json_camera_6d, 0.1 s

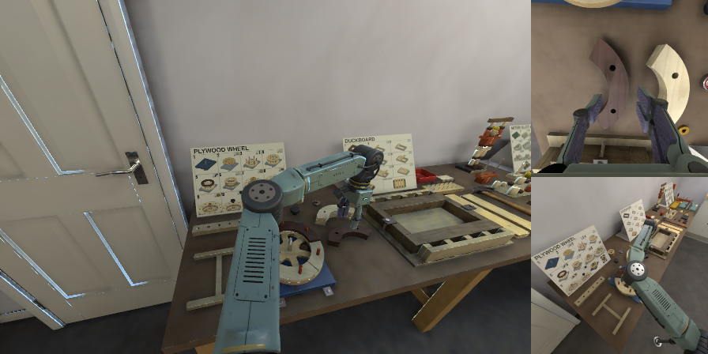R 309 156 663, 0 87 49, -25 -47 85, 55. Base. Camera 534, 0 -87 -49
{"arm": {"position": [0.309, 0.156, 0.663], "rotation": [-0.967, 0.125, -0.220, -0.253, -0.470, 0.846], "gripper": 0.055}, "base": [0.000, 0.000, 0.000]}

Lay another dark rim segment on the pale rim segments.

{"arm": {"position": [0.309, 0.163, 0.667], "rotation": [-0.968, 0.124, -0.219, -0.252, -0.470, 0.846], "gripper": 0.055}, "base": [0.000, 0.000, 0.000]}
